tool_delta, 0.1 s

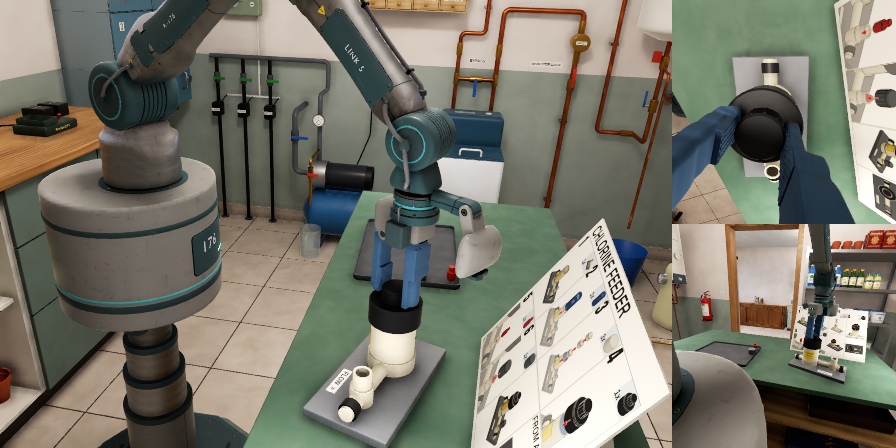R 122 433 720, 1 100 1, 68 0 -74, 44. Camera 1386, 1 40 92, 100 -3 0

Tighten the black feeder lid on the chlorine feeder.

R489497500499500554494
